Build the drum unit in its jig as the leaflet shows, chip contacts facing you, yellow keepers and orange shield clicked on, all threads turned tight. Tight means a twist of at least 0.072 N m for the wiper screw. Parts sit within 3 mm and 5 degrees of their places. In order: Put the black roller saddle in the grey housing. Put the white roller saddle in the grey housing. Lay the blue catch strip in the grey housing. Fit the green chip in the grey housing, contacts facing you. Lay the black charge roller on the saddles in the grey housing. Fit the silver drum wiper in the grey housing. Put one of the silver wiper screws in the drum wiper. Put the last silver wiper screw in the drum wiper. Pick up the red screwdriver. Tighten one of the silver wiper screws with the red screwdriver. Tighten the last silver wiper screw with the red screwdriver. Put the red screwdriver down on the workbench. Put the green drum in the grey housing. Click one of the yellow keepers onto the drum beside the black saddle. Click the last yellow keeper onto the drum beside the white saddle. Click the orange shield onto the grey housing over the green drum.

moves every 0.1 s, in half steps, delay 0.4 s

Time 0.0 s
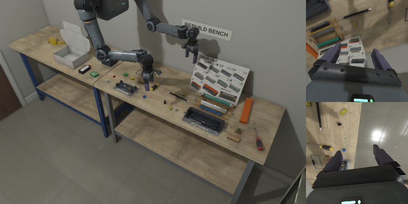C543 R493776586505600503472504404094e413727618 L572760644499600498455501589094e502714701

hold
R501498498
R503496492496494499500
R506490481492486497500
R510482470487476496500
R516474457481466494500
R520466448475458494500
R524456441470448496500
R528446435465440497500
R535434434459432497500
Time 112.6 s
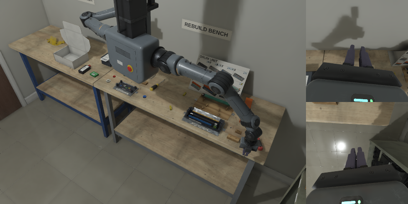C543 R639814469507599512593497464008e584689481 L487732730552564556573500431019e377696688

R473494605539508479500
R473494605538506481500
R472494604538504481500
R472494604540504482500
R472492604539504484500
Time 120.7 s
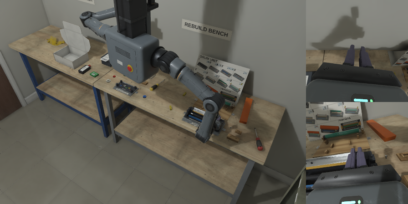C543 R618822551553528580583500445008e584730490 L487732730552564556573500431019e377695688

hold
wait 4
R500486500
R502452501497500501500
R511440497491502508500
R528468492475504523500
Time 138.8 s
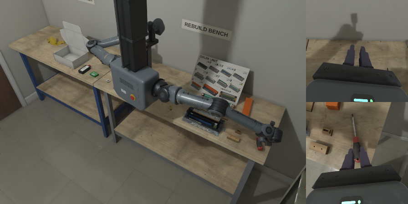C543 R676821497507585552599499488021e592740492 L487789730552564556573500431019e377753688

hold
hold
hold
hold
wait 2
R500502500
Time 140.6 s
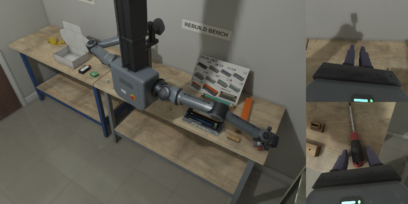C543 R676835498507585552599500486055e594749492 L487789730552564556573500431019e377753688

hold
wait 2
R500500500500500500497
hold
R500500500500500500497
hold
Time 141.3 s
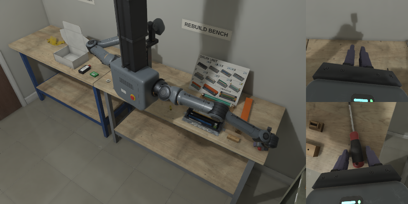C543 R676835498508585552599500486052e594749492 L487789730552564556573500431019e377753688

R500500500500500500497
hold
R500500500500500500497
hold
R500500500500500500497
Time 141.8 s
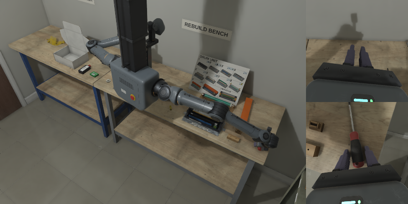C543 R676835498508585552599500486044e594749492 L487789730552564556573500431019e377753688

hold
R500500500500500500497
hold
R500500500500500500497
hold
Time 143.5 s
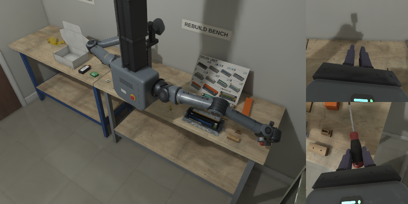C543 R676818498508585552599499486033e591736491 L487789730552564556573500431019e377753688

hold
B498501500
B490508500
B479518500
B469526499
B465529499
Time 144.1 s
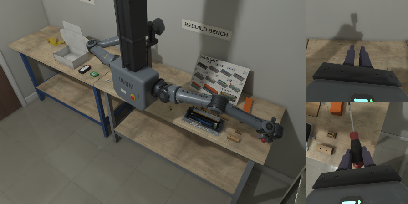C543 R676813498507585552599500486033e590734491 L487789730552564556573500431019e377753688

B469526500
B479518500
hold
hold
hold
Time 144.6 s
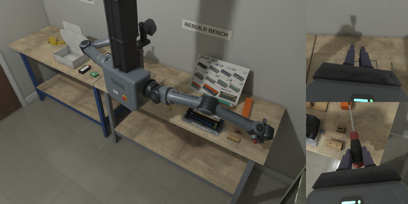C543 R659814495507585552599500486033e574734489 L471789728552564556573501431019e361753686

hold
hold
hold
hold
hold
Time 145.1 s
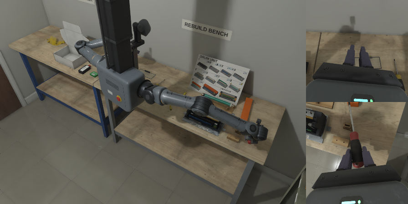C543 R654813495508585552599499486033e567734488 L465789727553564556573500431019e354753685

hold
R500494500
R500460500
R500424500
R501402498
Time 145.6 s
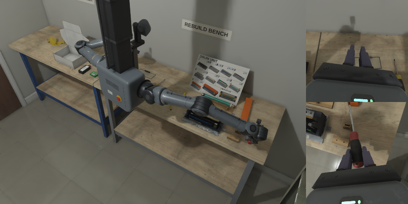C543 R653813495508585552599500486033e567734488 L464789727552564556573500431019e355753685

R497398501499502502500
R484402516499508510500
R468416534497514522500
R448450554492526535500
R432482572491534546500
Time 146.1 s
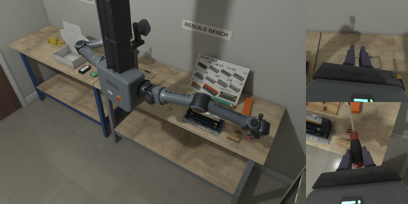C543 R653796495508585552599500486033e564724489 L464789727553564556573500431019e355753685

R423496578490538549500
R424500576489538551500
R424498576491538552500
R423498578489538551500
R423498580487538551500
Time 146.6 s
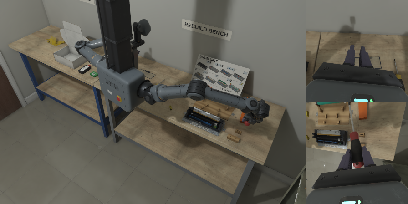C543 R640781509493588547589527463033e557706496 L464789727552564556573500431019e355753685

R423498580487538551500
R425496580482536549500
R425496578474532546500
R426498577468530544500
R424498576466530544500
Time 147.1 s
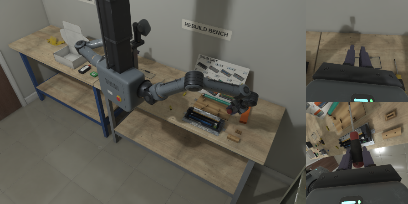C543 R619781531468583545547556432033e554700500 L464789727552564556573500431019e355753685

R427496575464530545500
R427496573464530545500
R429496573466530544500e532534500
R432496572467528542500e536546493
R441498563472524535500
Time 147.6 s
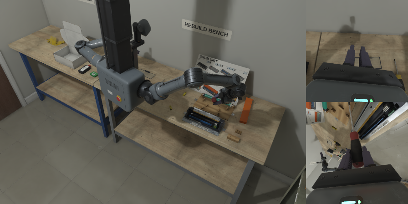C543 R598780553445575537499543410033e556698506 L464789727552564556573501431019e355753685

R453502552478520528500
R470508532487512519500
R486514516495506509500
R496510507
R499504502500502500500
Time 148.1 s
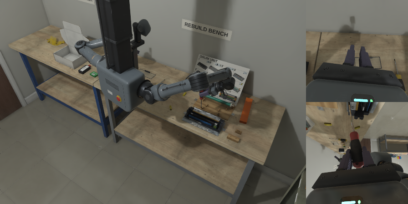C543 R580780572428561532464507407033e565710504 L464789727552564556573501431019e355753685

hold
hold
hold
hold
hold
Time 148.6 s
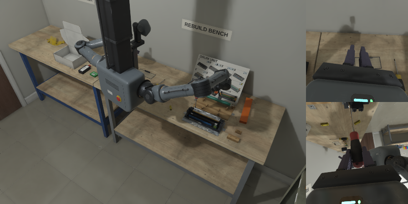C543 R577782576425558533460500409033e567714503 L464789727552564556573500431019e355753685

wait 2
R501502498
R501506498
R501508498498500499500
R500510500
R500510500
R500510500
R500510500
R500510500
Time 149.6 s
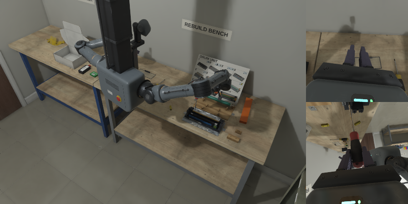C543 R577783575426558533459500409033e567714503 L464789727552564556573500431019e355753685

R500500500
hold
hold
hold
hold
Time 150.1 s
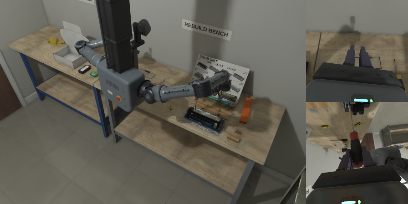C543 R577785576425558533460500409033e568715503 L464789727553564556573500431019e355753685

hold
R501500498
R501502498496500492500
R503502499493500483500
R503504499492500478500
R503504499490500480500
R503504499490500480500
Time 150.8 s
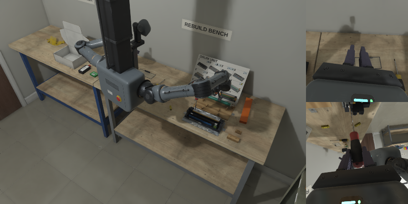C543 R577785576426558533460500409033e567715503 L464789727552564556573500431019e355753685

R503506499492500480500
R501504498492500480497
R501504498492500480500
R501504498492500480500
R503504497490500480500
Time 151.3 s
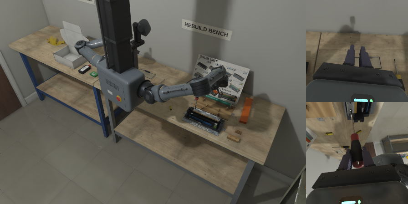C543 R578785575439574527460500409032e564710501 L464789727553564556573500431019e355753685

R503504497490500480500
R503504499490500480500
R503506497490500480500
R501506496490500480500
R501506498490500480500
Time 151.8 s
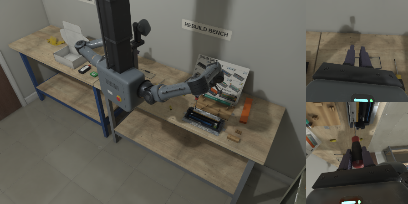C543 R578786575454586521460500408032e560706501 L464789727552564556573500431019e355753685

R501506498490500480500
R501506496490500480500
R501506496491500478500
R501506498491500478500
R501506498490500480500
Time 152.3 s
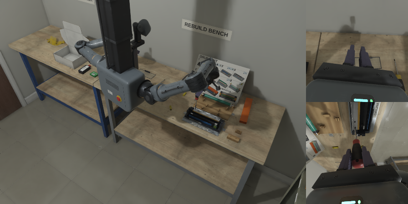C543 R579786575471595513460500408032e557701502 L464789727552564556573500431019e355753685

R503506497490500480500
R503506497492500480500
R501508498494500487500
hold
hold
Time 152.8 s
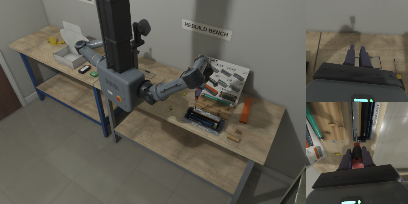C543 R580786574489599505460500408032e554696505 L464789727552564556573500431019e355753685

R499508497
R499508497500500500490
R499508497500500500490
R496508499499500497490
R493506502497500495500
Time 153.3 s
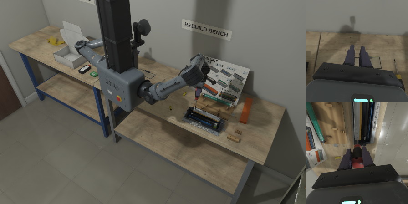C543 R580786574496600502460500409032e553695506 L464789727553564556573500431019e355753685

R491506503496508494500e512510502
R491508501497546497500e523524495
R497510497498588499500e522524492
R497510497500608500500e510512495
R497510497500612500500e505506497
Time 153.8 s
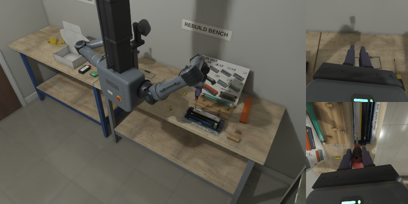C543 R580786575499600501459500409031e553696506 L464789727552564556573500431019e355753685

R497510497498610499500e509510499
R496510499498610499500
R496510499498612499500
R496510499500612500500
R496510499500610500500e504504499
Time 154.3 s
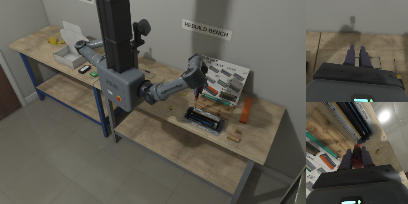C543 R579786574500600501404500472031e556699504 L464789727553564556573500431019e355753685

R496510499500602500500
R496510499498564499500
R498510499498522499500
hold
hold
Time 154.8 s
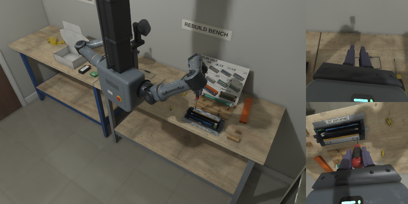C543 R578786574500600501428499569031e557701503 L464789727553564556573500431019e355752685

R499498497
R498490499500494500500
R500488500500454500500
R503494499499410502500
R503498499500392500500
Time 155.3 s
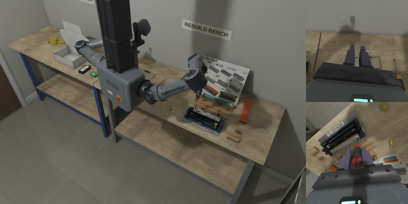C543 R578786575500600500442500581031e558701503 L464789727552564556573500431019e354752685

R502498501500390500500
R502500501500390500500
R503500499500390500500
R502498501500390500500
R502500501500390500500
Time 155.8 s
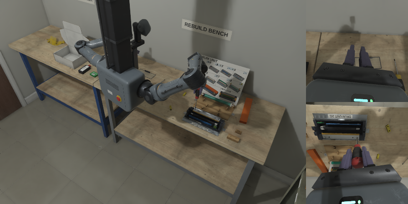C543 R578784574500600500401500517031e555698504 L464789727552564556573500431019e355752685

R503500503502388501500e503504499
R501500503502388501500
R502500501501390498500
R501500503501390498500e502502501
R499500504500388500500e511510499
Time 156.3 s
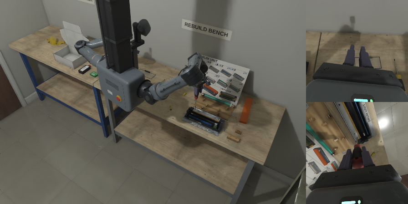C543 R579784575499600500438500422031e553695505 L464789727552564556573500431019e355753685

R499500502500388500500
R499498502500390500500
R499500502500390500500e504506499
R499500502500388500500
R497500501500388500500
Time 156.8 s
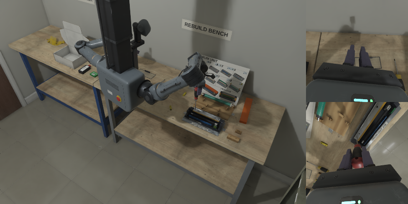C543 R579784575500600500539500408031e553695506 L464789727553564556573500431019e355753685

R497498501500390500500e505502497
R497500501501390503500e513512494
R498502499499388502500
R499504497500396500500
R498510499500436500500
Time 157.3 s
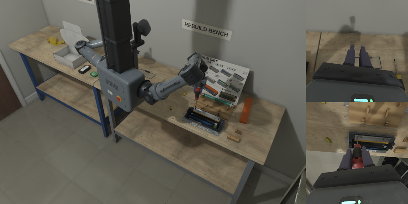C543 R578784576500600500599500490031e553695506 L464789727552564556573500431019e355753685

R500514500500486500500
R500510500500544500500
R500508500500590500500
R500508500500610500500
R501508498500612500500
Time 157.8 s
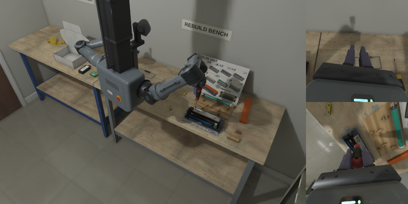C543 R578786576500600500583500556031e553694507 L464789727552564556573500431019e355753685

R501508498500612500500
R501508498500614500500
R501508498500614500500
R501508498500612500500
R501508498500612500500
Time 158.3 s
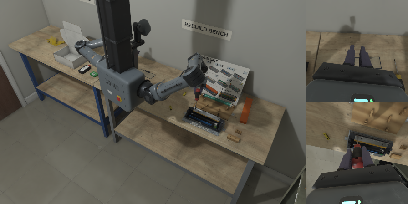C543 R579786576500600500593500464031e556698506 L464789727553564556573500431019e355753685

R501510496500614500500
R499510496500614500500e496496499
R499510497500612500500e494494500
R497510497500612500500
R497510497500614500500
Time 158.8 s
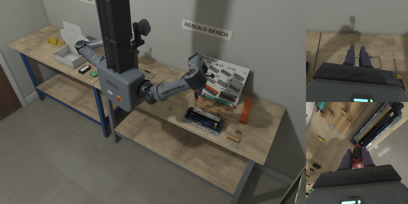C543 R579786575500600500513500401031e558701504 L464789727552564556573500431019e355753685

R497510497500614500500e497496501
R496510499500612500500e495494503
R496510499498612499500
R496510499500612500500
R496510499500614500500e498498499
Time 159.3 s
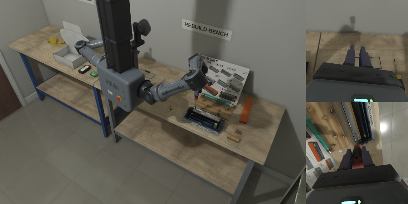C543 R579786574500600500419500441031e557700504 L465789727553564556573500431019e355753685

R496510499500614500500e496494501
R496510501500612500500
R496510501500604500500
R498510499500566500500
R498510499500524500500
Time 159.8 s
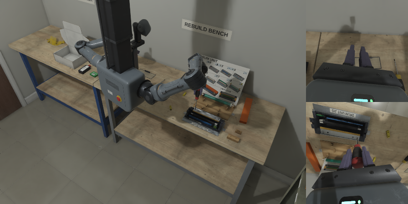C543 R578786574500600500405500532031e557700504 L464789727553564556573500431019e355753685

R498510499500506500500
hold
R498508499
R498498499
R498490499500494500500
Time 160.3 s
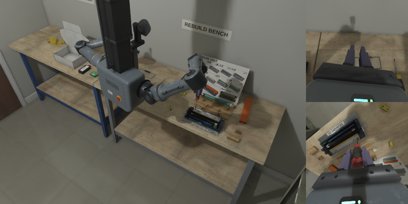C543 R578786575500600500441500580031e558701504 L464789727553564556573500431019e355753685

R501488498500454500500
R503494499500410500500
R503498499500392500500
R503498499500390500500
R502500501500390500500
R502500501500388500500
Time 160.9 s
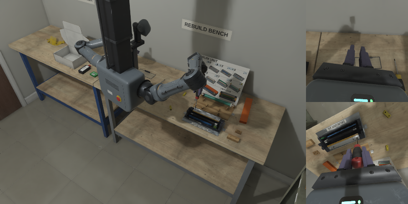C543 R578784574500600500416500555031e556699504 L464789727552564556573500431019e355753685

R502500501500390500500
R502500501500390500500
R502500501500388500500e500500500
R503500503502388501500e507508498
R503500503502390501500
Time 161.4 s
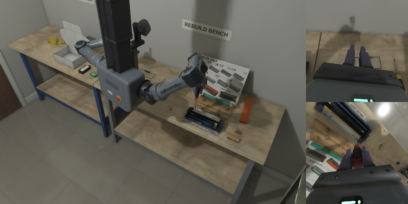C543 R578784574500600500407500463031e554696505 L464789727552564556573500431019e355753685

R501498503501390498500e501500503
R499498502501388498500e506506500
R499500502500388500500
R499500502500390500500
R497500501500390500500e504506499
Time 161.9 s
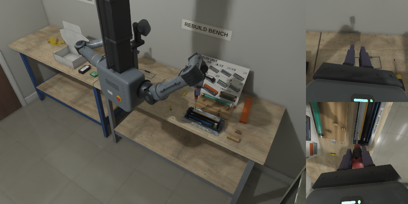C543 R579784575500600500499500400031e553695506 L464789727553564556573500431019e355753685

R497500501500388500500
R499500502500388500500
R497498501500390500500e504502499
R496500501499390502500e510510495
R498502499499388502500
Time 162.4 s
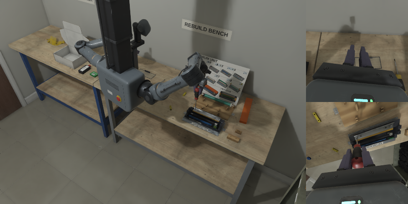C543 R579784575500600500587500451031e553695506 L464789727552564556573500431019e355753685

R498504499500396500500
R498510499502438501500
R500514500500486500500
R502510501500544500500
R502508501500590500500
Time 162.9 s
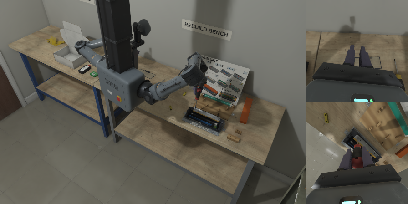C543 R578785575500600500590501543031e553695506 L464789727552564556573500431019e355753685

R500508500500608500500
R501508498500612500500
R501508498500614500500
R501510498500614500500
R501510498500614500500
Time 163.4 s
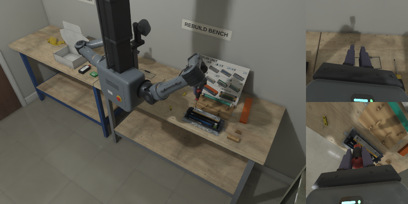C543 R578786576500600500600500507031e554696506 L464789727553564556573500431019e355753685

R501510498500614500500
R501510498500614500500
R499510497500614500500
R499510496500612500500e496496499
R499510496500612500500e494494500
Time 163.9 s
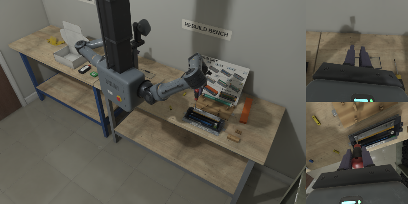C543 R579786575500600500554500416031e557700505 L464789727553564556573500431019e355753685

R497510497500614500500
R497510497498614499500
R496510499500614500500e497496501
R497510497500614500500e496496501
R496510499500612500500
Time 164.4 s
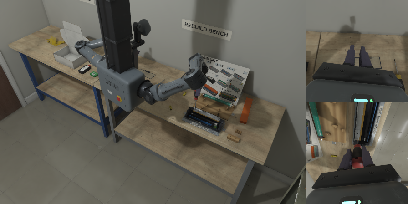C543 R579786575500600500452500412031e557700504 L464789727552564556573500431019e355753685

R496510499500614500500
R496510499500614500500e497496501
R496510499500614500500e497494503
R496510501500612500500
R497510501500604500500
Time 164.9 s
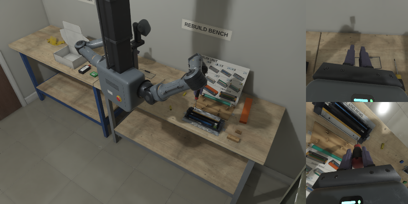C543 R578786574500600500400500500031e558701504 L464789727552564556573500431019e355753685

R498510499500566500500
R498510499500524500500
hold
R498510499500502500500
R498508499
